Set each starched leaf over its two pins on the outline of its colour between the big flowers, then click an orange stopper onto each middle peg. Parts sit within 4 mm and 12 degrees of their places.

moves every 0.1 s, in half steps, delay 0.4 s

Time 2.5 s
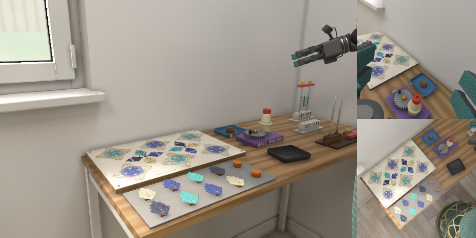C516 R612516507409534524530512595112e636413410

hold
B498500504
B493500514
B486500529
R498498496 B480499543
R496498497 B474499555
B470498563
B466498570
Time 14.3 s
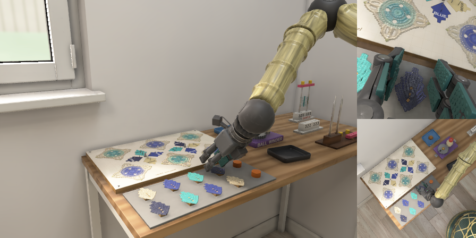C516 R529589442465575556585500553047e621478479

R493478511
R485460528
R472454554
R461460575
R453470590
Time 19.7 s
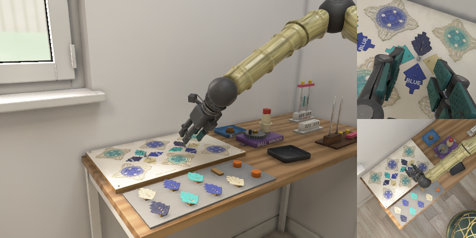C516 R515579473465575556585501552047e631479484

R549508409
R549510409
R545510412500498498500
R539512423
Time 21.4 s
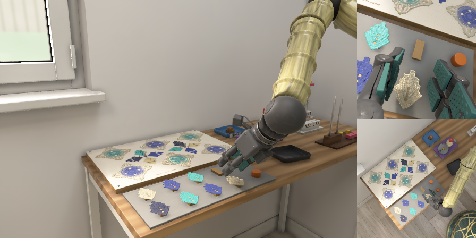C516 R540584425465576555585500553047e618471473

R500510500
hold
R500502498
R500500498500500500485
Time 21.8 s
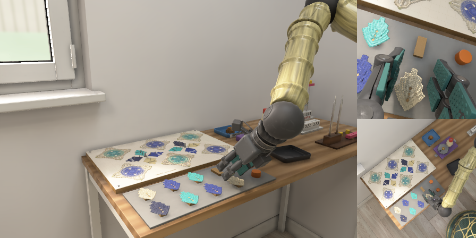C516 R539588425466576555585501552047e616473473

hold
hold
hold
hold
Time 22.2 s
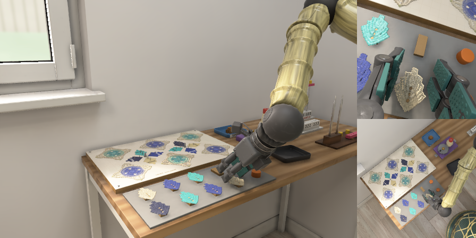C516 R540589425466577555585500553047e615474474

R500500500500500500496
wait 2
R497482508500508500500
R495466521500516500500
R490464535500524500500
R486472548502530500500
R483478555500534500500
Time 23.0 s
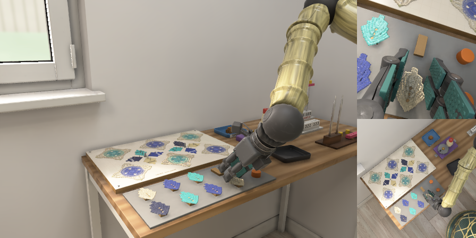C516 R540589426466577555585500552035e615474474

R483484555500536500500e500506504
R485486554502536500500e494510503
R485488556502536500500e492508501
R485490554502536500500
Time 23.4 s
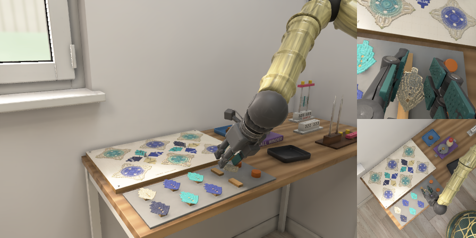C516 R537582434478577560594501534035e618471473

R485492554500536500500
R485496554500536500500
R483496555500536500500
R482496553502534500500
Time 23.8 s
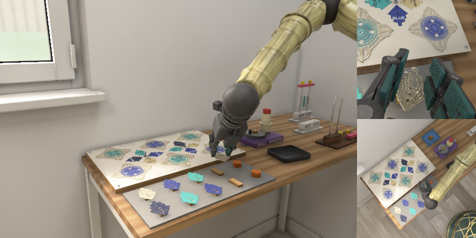C516 R534579445492577564599500511035e618473474

R482496553502536502500
R484498552502536502500
R484500552500534500500
R484500552500534500500
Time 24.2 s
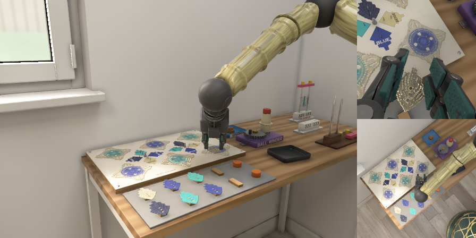C516 R530578459513577563598500480035e615475474

R484502552502534500500
R484504552502536500500
R482504553502536500500
R482506553500534502500
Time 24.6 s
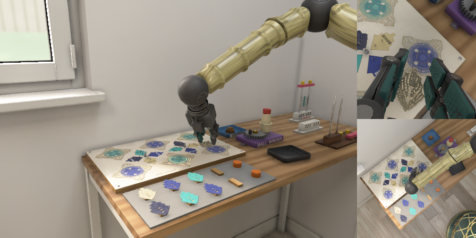C516 R527577470529577557589500455035e611478474

R484510550500534502500e475522493
R486512548502532500500e468514484
R487514540502526500500e470514486
R489514528500518500500
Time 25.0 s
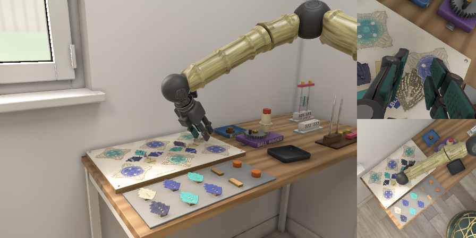C516 R523578482544577547573500432035e606484474

R495516521500514500500
R498514512
R498508502
hold
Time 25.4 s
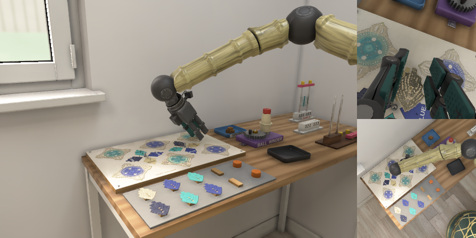C516 R520581492553577537556501417035e600488471

hold
R500500500
R500500500500502500500
hold
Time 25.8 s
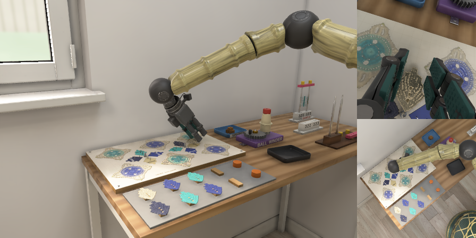C516 R520584494555576534553500415035e598491471

hold
R500504500
R500508500500502500500
R500510500
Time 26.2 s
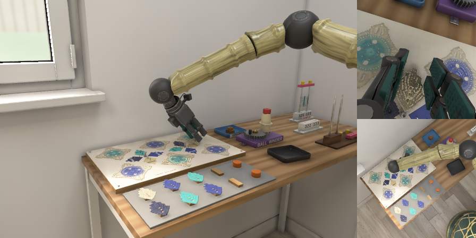C516 R520584494555576534552500415035e598491471

R500510500
R500510500
R500510498
R500510498
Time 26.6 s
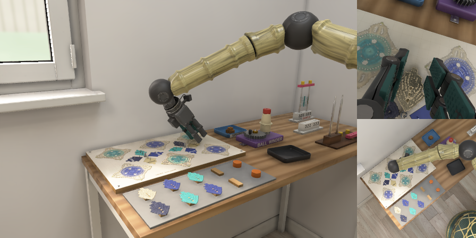C516 R520585494555576533551500414035e598492471

R500508500
hold
hold
hold
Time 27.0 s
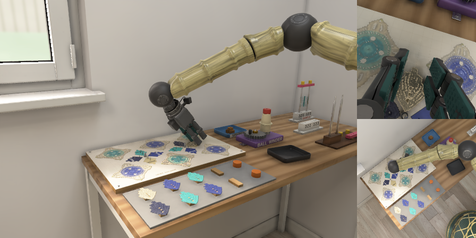C516 R520587494555576533551500414035e597493471

hold
R500500500500500500512
hold
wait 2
R499490494502496500500
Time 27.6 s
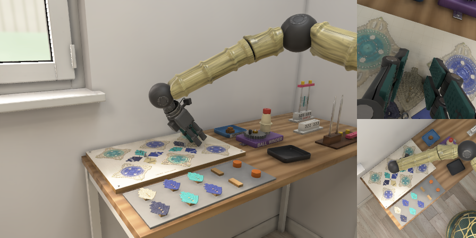C516 R520588494555577533551500414035e597494472

R498474484502490500500
R497466472500482500500
R497470460500472500500
R496478454500466500500
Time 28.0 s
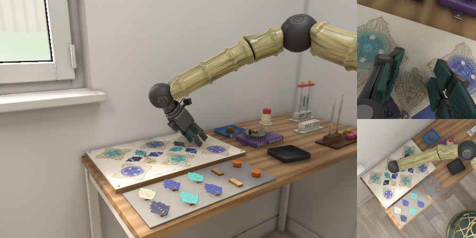C516 R520588494555577533551500414047e597494472

R494484452500464500500
R494486450500464500500
R494490450500464500500
R494492450500464500500
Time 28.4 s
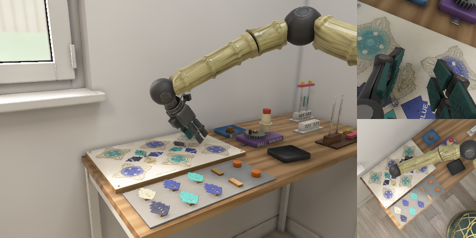C516 R519583490551576539560501420047e599487470

R496494450500464498500
R494494450500464498500
R494496450500464500500
R494498450500466500500
